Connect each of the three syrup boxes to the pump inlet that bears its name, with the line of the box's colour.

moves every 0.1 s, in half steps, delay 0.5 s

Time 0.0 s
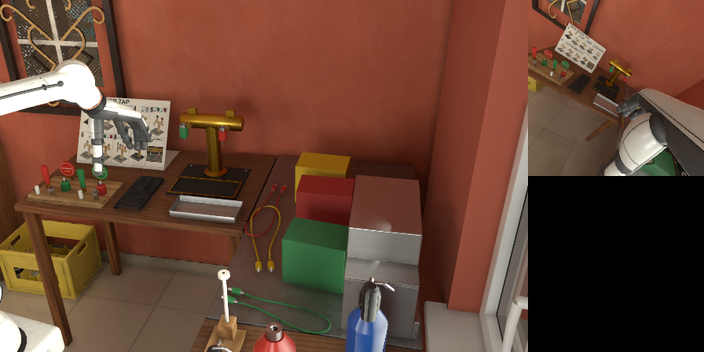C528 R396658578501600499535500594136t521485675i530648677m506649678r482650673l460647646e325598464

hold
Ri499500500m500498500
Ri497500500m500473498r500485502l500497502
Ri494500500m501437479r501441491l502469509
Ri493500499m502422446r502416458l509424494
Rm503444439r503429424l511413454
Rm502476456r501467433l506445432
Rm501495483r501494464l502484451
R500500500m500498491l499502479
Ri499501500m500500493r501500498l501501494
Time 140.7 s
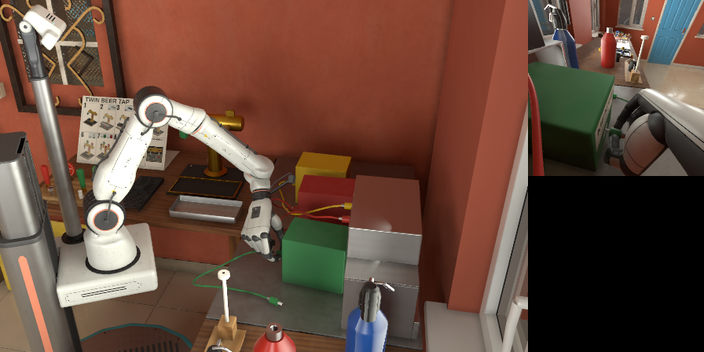C528 R508757592542589482457502410003t526548654i526581657m509564589r486561579l468560572e417634610

R506498499
hold
hold
R498498502
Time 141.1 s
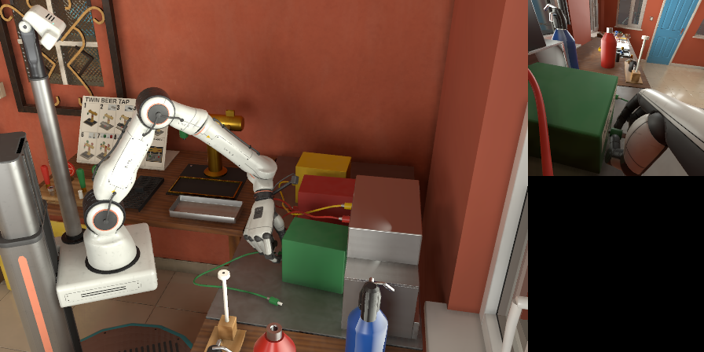C528 R510757591541589481454502411003t524548654i526582656m509564589r486561579l468560572e419635610

R493498503500502500500
hold
R494498501
hold
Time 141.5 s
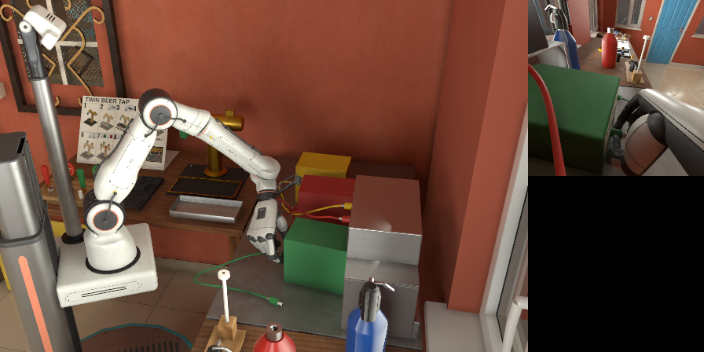C528 R512757591541589481454502411003t523548654i526581656m509564589r486561579l468560572e420636610

hold
hold
R503498496
R507498495500502502500t503523488i505477487
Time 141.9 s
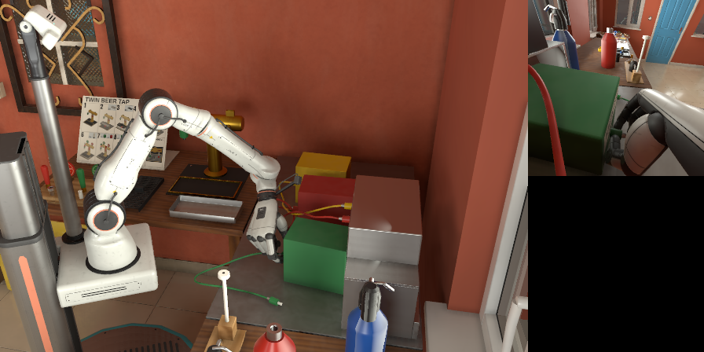C528 R512757591541589481454502411003t524548654i526581656m509564589r486561579l468560572e420636610

Rt501508496i501491496
R502498498t501499500i500499500
Rt501499500i500501500
R496498499t501498500i500501500
R489492502t501498500i500502499
R479484507t500495500i499507499m500499502r500499502l500499502
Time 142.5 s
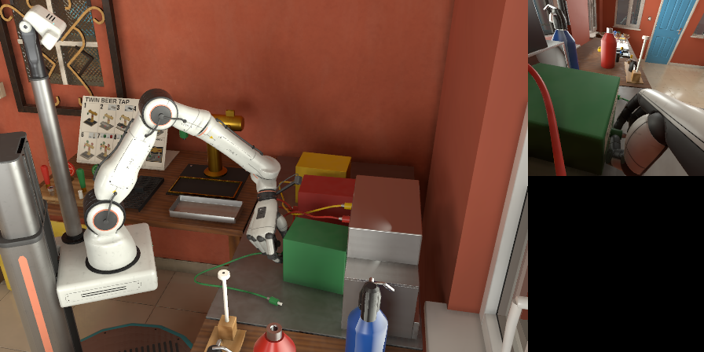C528 R512757591541589480453501412003t523548654i526581656m509564589r486561579l468560572e421636610

R468472511t500492500i499511499m500499508l502496504
R462468512t500495500i499508500m500497510r500497509l501499505
R472478508t500499500m500498510r500498506l501498507
Rm500500508r500496506
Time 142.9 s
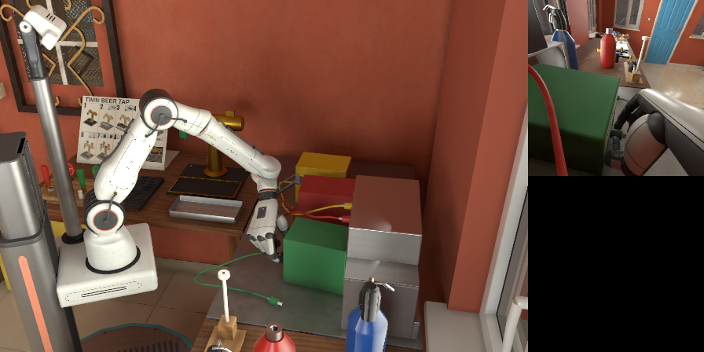C528 R511757591540589480453501412007t524545655i525583657m509564589r486561579l468560572e421636610

Rr500498505
Rm500501503l501500502
R497498495r500500503l501500502
R487494482m500500501r500501502l501500502
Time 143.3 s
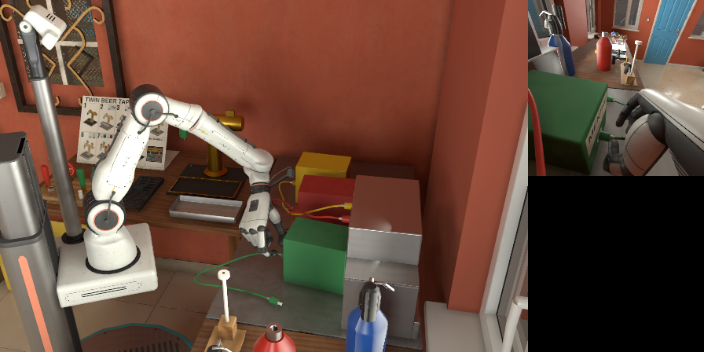C528 R505751593541589480453502412017t524539654i524593656m509561598r486558585l469557576e415632609

R476490462r500501502l500500502
R466492436498502502500r500501502l500500502
R459496416495502503500l500499502
R462502409495502503500l501499501
